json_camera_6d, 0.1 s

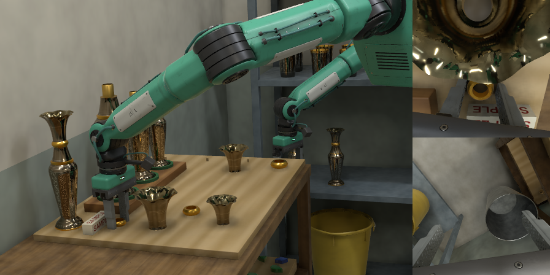R 279 107 2208, 6 97 24, -67 21 -71, 110. L -208 195 1540, 6 97 24, -48 24 -85, 41. Base. Camera 1394, -6 -97 -24
{"right": {"position": [0.279, 0.107, 2.208], "rotation": [0.739, 0.118, -0.663, -0.671, 0.215, -0.709], "gripper": 0.110}, "left": {"position": [-0.208, 0.195, 1.540], "rotation": [0.877, 0.062, -0.477, -0.477, 0.238, -0.846], "gripper": 0.041}, "base": [0.000, 0.000, 0.000]}

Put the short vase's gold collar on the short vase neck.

{"right": {"position": [0.279, 0.107, 2.208], "rotation": [0.739, 0.118, -0.663, -0.671, 0.215, -0.710], "gripper": 0.110}, "left": {"position": [-0.208, 0.194, 1.540], "rotation": [0.877, 0.061, -0.477, -0.477, 0.239, -0.846], "gripper": 0.000}, "base": [0.000, 0.000, 0.000]}
